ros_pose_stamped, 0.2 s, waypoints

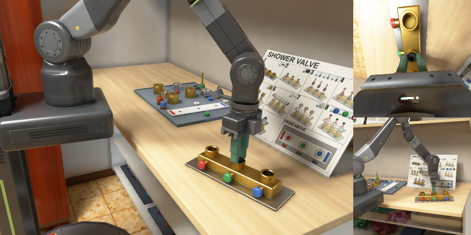R 448 -359 868, 0 0 -100, 90 44 0, 24. Base. Camera 53 -951 1258, 33 86 -38, 94 -34 2
pose: {position: {x: 0.4483, y: -0.3595, z: 0.8680}, orientation: {x: 0.528, y: 0.849, z: 0.001, w: 0.000}}
gripper: {position: 0.0238}
base: {forward: 0.0000, left: 0.0000, turn_left: 0.000}

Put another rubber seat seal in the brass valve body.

pose: {position: {x: 0.4483, y: -0.3596, z: 0.8681}, orientation: {x: 0.528, y: 0.849, z: 0.002, w: 0.001}}
gripper: {position: 0.0338}
base: {forward: 0.0001, left: 0.0001, turn_left: 0.000}
